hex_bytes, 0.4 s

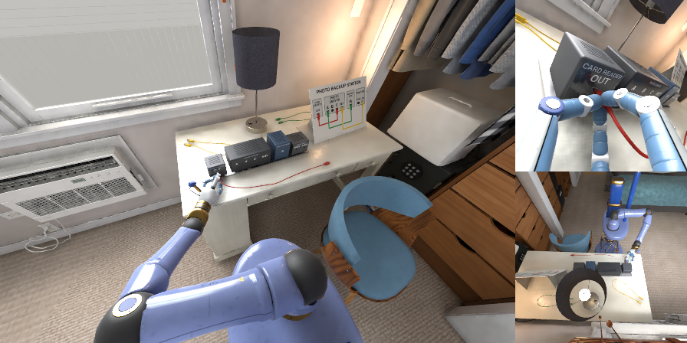R -183 606 500, 20 4 98, 98 -4 -20, 1, tips 0 -7 141, 10 3 143, -9 3 142. Base. Camera 655, 0 75 66, 100 0 0

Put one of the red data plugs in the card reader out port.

8047E4825800800800FF1800800800800800800800800800800800800
